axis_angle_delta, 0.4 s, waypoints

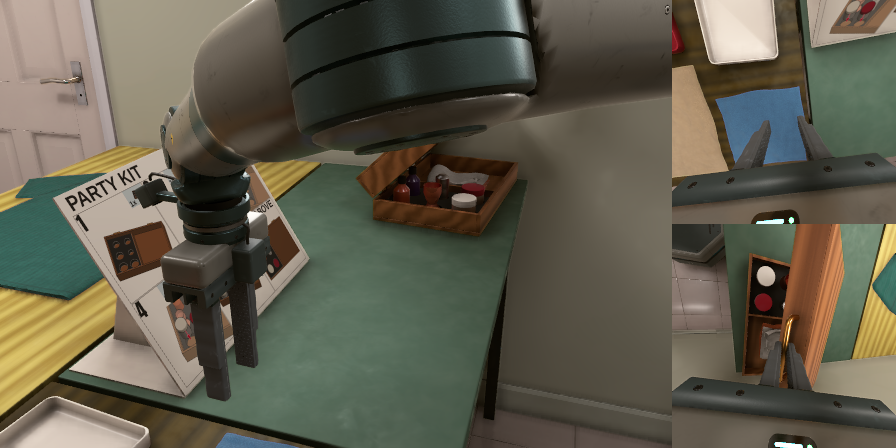R 494 -585 268, 27 -2 -96, 96 -6 27, 11. L 568 394 151, 0 0 -100, 2 -100 0, 50. Base. Camera 241 854 558, 37 -84 -39, -92 -39 -3

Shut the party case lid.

right position: -7.6 0.1 -9.0; rotation: 0.39 0.73 -0.57 0.9; gripper: 0.0
left position: 0.0 0.0 0.0; rotation: -0.87 0.38 0.31 0.1
base: 0.0 0.0 0.0
